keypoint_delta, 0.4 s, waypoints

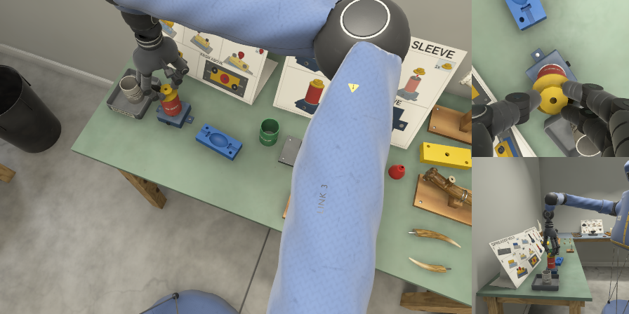R -205 755 538, -1 100 0, -87 -1 -49, 23, tips 0 -22 176, 15 23 178, -15 24 178. Base. Camera 901, -2 92 40, 100 2 0

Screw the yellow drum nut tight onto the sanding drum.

R500500497491500475510501530t500513496i500489496m500489496 B500500500
